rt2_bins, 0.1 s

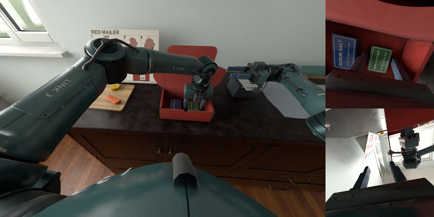R 623 -234 155, 7 100 -7, -100 7 0, 55. L 510 -79 21, 10 0 -100, 4 -100 1, 67. Base. Head 9 46. Camera 109 12 399, 69 10 -72, 15 -99 0

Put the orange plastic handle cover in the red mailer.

0 128 128 128 128 128 128 127 128 130 146 128 128 129 106 128 128 128 128 128
